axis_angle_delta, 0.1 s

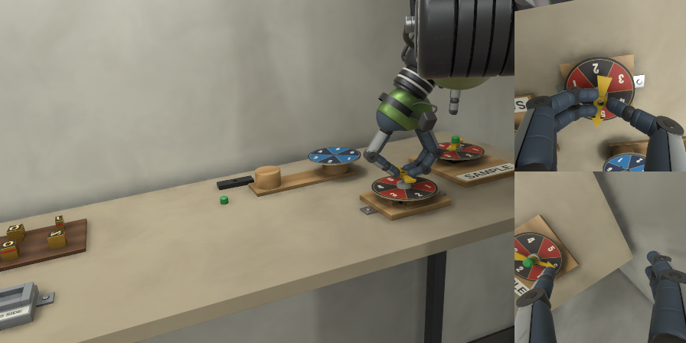R 622 -187 123, 22 0 -98, 89 -40 20, 126, tips 0 -75 146, 12 74 147, -12 74 147. L 403 68 50, -2 0 -100, 20 98 0, 9, tips 0 16 129, 12 -10 131, -12 -10 130. Camera -224 502 352, 90 -25 -35, -30 -95 -9

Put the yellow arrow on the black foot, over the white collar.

right position: 0.0 0.0 0.0
left position: 0.0 -0.1 -0.4; gripper: 0.0; thumb: 0.0 -0.2 -0.1; index: 0.0 0.2 -0.1; middle: 0.0 0.1 0.0
